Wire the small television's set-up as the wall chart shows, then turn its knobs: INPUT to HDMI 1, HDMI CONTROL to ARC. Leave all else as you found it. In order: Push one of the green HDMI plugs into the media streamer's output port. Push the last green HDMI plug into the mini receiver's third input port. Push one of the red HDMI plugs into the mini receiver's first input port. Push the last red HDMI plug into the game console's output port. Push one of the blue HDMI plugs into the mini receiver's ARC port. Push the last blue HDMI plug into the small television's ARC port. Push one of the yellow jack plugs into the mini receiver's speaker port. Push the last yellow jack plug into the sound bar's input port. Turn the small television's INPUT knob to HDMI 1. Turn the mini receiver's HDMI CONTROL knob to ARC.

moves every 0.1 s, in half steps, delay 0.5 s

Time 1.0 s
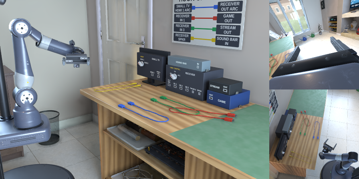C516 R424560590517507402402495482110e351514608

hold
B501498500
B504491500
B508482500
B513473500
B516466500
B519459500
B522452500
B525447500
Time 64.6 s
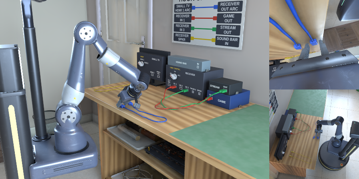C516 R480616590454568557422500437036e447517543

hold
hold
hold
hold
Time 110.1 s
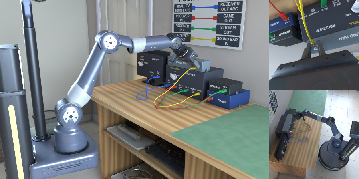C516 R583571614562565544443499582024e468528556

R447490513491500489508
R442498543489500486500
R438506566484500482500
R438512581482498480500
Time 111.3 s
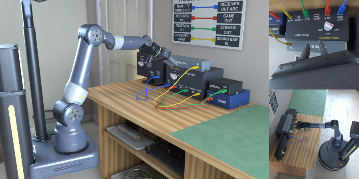C516 R555572637576556532446530579032e449521561

R440512584484496482500
R438512588484496482500
R439512585484496482500
R440512584484496482500
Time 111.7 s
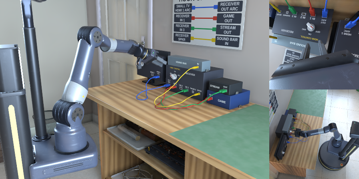C516 R542575657584548526450547573032e447524571

R439512585484496482500
R440512584482496483500
R440512584482496483500
R440514584484494482500
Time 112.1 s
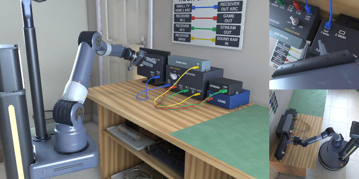C516 R528578676589540523455562564032e444530585

R441512581485494484500
R449510569486496485500
R459508555488496489500
R476504532493498493500
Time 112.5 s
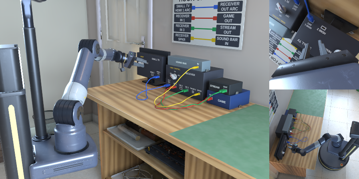C516 R514581695593531521463576553032e440541601

R490500511
hold
R499498498500498500500
hold
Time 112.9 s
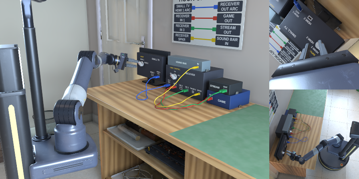C516 R502584712595522521470586542032e435558615

hold
hold
R504498499
R513500501
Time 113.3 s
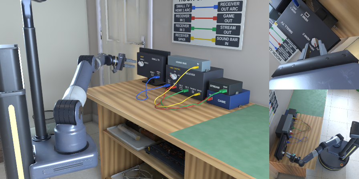C516 R500585715595521521472587540032e433565619

R525502505
R535502510503500501500
R535504513
R529500512
R515498509
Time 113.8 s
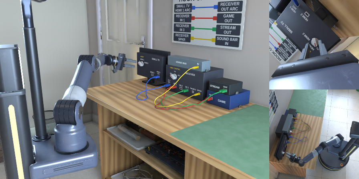C516 R500585715595521522472587540032e433564619

R509498503
hold
hold
R499496498500500500468
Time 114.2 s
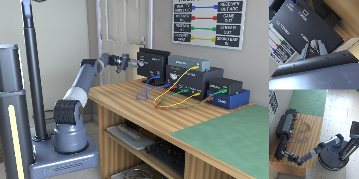C516 R507586718595521522471587541032e437572621

hold
hold
hold
hold
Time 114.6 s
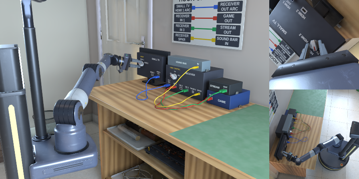C516 R510586720595521522472587541032e438577623

hold
hold
hold
R498498497508500505500
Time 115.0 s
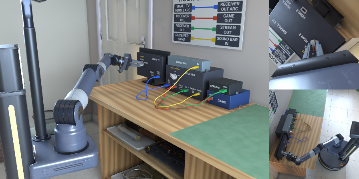C516 R510586720595521522472587541013e438578624

R498498497514500510500
R498500497520500513500
R499500498525500517500
R499500498529500519500
R499500498529500519500
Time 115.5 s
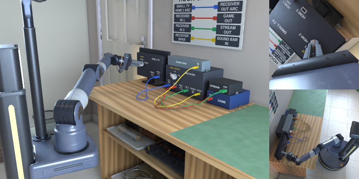C516 R510586720595522522471586541013e438578623

R499500498529500519500
R499500498529500519500
R497500499529500519500
R497500499529500519500
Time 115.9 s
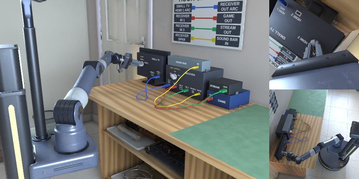C516 R510586720592528526462574555013e439573622

R497500499528500518500
R497500499528500518500
R497502499528500518500
R497502499529500519500
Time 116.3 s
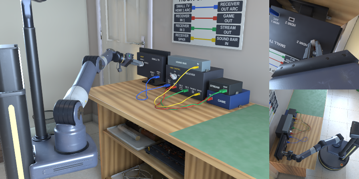C516 R510586720587536533452554569013e440565618

R497502499529500519500
R497502499528500518500
R497502499521500515500
R498502501517500511500
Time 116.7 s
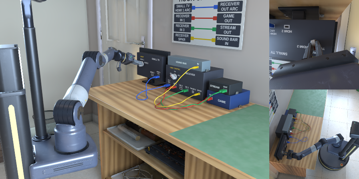C516 R510586720582541541446530578013e441559614

R497502499510500505500
hold
hold
R497502499499500498513
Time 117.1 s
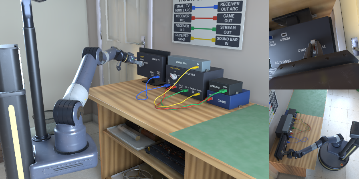C516 R509586720576542550443505582013e442553610

hold
hold
hold
hold
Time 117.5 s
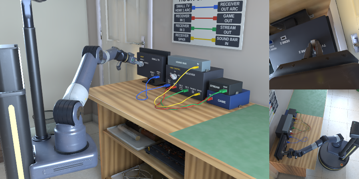C516 R509586720574542553443497582013e443551608

hold
hold
hold
R502496499
hold
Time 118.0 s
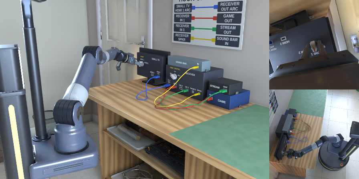C516 R509587720574542552443498582026e442551608

R501498497
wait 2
R497496495
R493496493
R480492484
R473490473496500498500
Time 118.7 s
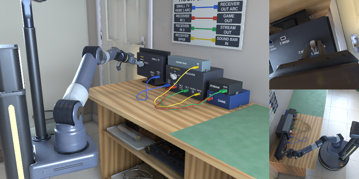C516 R509586720574542552443498582026e443551608

R477490458487500494500
R490494444478500493506
R517498431472500490500
R540504419467502486500
R556508414464502485500
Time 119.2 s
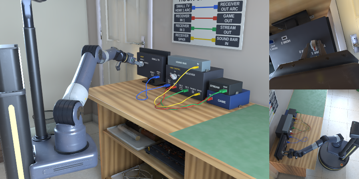C516 R507586719574542552443498582026e441549607

R559508414464502485500
R561508410464504485500
R559508411466506484500
R561508410466506484500
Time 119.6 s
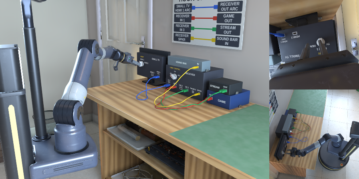C516 R506585707577545546443514581032e439541600

R561510410466506484500
R559508411466506484500
R559508411465506482500
R562508412465506482500
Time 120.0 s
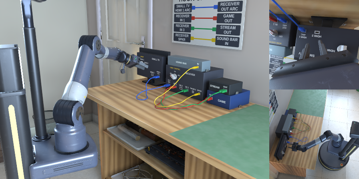C516 R519587689583546532448542574032e443535593

R559508414469506485500
R549506425474506486500
R538506442478506488500
R523504466486504493500
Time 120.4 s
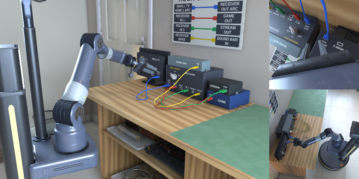C516 R532589669589542517457566562032e446533588

R509500485495502496500
R502498492
hold
R499498498
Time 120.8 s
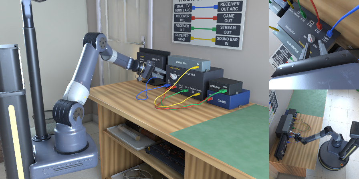C516 R545591651594533505468583545032e451532584

hold
hold
hold
hold
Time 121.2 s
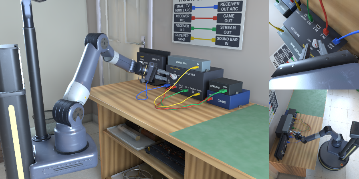C516 R549592647595530501472587540032e452532584

hold
hold
R499500498
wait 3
R503500498
R511502498
R523506502501500502500
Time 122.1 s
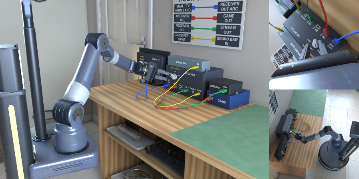C516 R549592647595530501472587540032e452532584

R532508505502500503500
R533506510
R526500511
R517500508
R509498503
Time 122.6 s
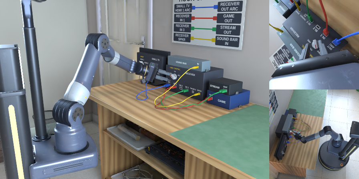C516 R550593647595530501472587540032e453533584

hold
R499498498502500499500
R499498498502500499468
hold
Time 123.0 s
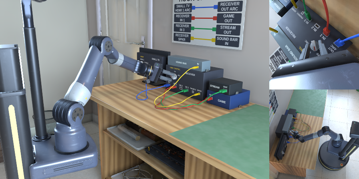C516 R557594650595531501471587541032e457537587

hold
hold
hold
hold
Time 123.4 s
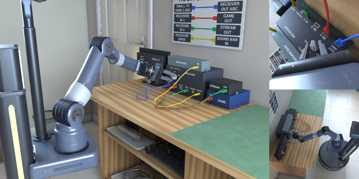C516 R558594650595531501471586541032e458537588

hold
hold
R499500498506500506500
R499500498514500510500
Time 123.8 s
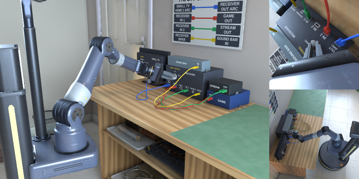C516 R558594650595531501471586542013e458537587

R499502498523500516500
R499502498529500519500
R499502498530500521500
R497502499530500521500
R497502499529500519500
R497502499529500519500
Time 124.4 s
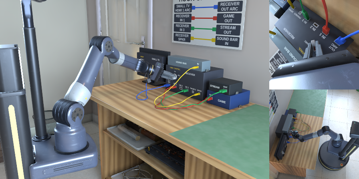C516 R558594650593536504467581547013e458537586

R497504499532500520500
R497504499532500520500
R497504499530500521500
R497504499529500519500
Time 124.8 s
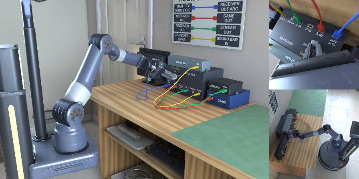C516 R557594650586549513455562564013e458533582

R497504499529500519500
R497504499530500521500
R497506499530500521500
R496506501529500519500
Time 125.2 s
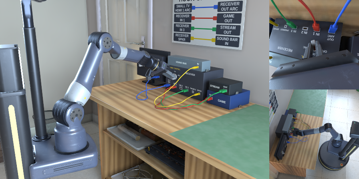C516 R557594651578557525447538576013e458531577

R496506501529500519500
R496506501530498521500
R494506502530498521500
R494506502530498521500
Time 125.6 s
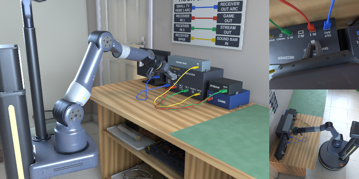C516 R557594651568562539443511582013e459529573

R494506502529498519500
R492506503529498519500
R493506504529498519500
R493504504530498521500
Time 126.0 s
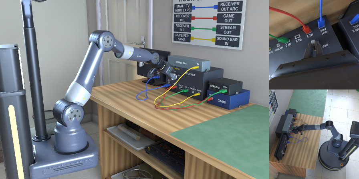C516 R557594651559561553444483581013e461529570

R493504504530498521500
R492504505528498520500
R492504505528496520500
R492504505530496521500
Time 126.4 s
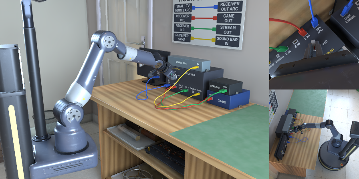C516 R557594651550555567449457574013e463529567

R492502505530496521500
R492502505528496520500
R492502505523496516500
R492502505518496512500
